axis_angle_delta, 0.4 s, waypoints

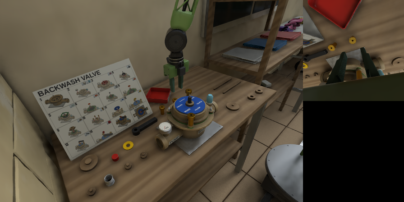R 839 -109 112, 0 -1 -100, -83 -55 0, 39. Base. Camera 911 567 529, 7 -82 -57, -99 -1 -11

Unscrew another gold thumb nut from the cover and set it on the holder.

position: -1.5 2.4 3.9; rotation: 0.01 0.00 -1.00 36.0
base: 0.0 0.0 0.0
